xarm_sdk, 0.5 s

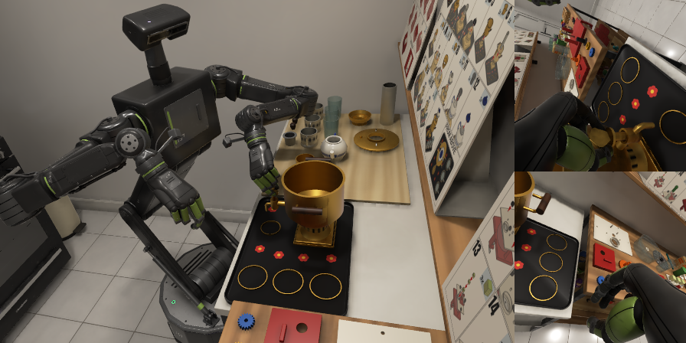R 390 -302 254, -1 0 -100, 100 1 -1, 18, tips 15 30 124, 23 63 126, 6 63 125, -10 40 66, -21 39 60. L 428 -19 164, 45 18 -87, -37 93 0, 8, tips 15 -30 124, 15 -62 125, 7 -45 62, -10 -43 56, -22 -42 51. Base. Camera 966 -705 827, -54 63 -56, 80 59 -12
right.set_servo_cartesian([389.5, -302.4, 254.5, -179.5, -0.1, 90.5])
right.set_gripper_position(156)
right.move_thumb(14.9, 30.3, 124.2)
right.move_index(23.4, 63.1, 125.8)
right.move_middle(6.3, 62.7, 125.2)
right.move_ring(-9.7, 39.8, 66.0)
right.move_little(-21.0, 38.7, 59.8)
left.set_servo_cartesian([428.1, -18.6, 163.7, -179.9, 29.2, -158.1])
left.set_gripper_position(70)
left.move_thumb(15.2, -30.3, 123.7)
left.move_index(15.4, -61.7, 124.5)
left.move_middle(6.5, -44.6, 62.5)
left.move_ring(-10.2, -43.2, 56.1)
left.move_little(-22.1, -41.6, 50.7)
base.move(0.0, 0.0, 0.0)

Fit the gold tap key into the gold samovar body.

right.set_servo_cartesian([389.4, -302.6, 254.5, -179.5, -0.1, 90.5])
right.set_gripper_position(157)
right.move_thumb(14.9, 30.0, 123.6)
right.move_index(23.4, 63.0, 125.8)
right.move_middle(6.3, 62.6, 125.1)
right.move_ring(-9.7, 39.9, 65.9)
right.move_little(-20.8, 38.7, 59.8)
left.set_servo_cartesian([427.8, -18.9, 160.1, -179.5, 29.4, -157.4])
left.set_gripper_position(0)
left.move_thumb(16.5, -40.9, 120.4)
left.move_index(17.4, -48.1, 119.7)
left.move_middle(6.5, -44.7, 62.5)
left.move_ring(-10.3, -43.4, 56.0)
left.move_little(-21.6, -41.6, 51.0)
base.move(-0.1, 0.1, 0.0)
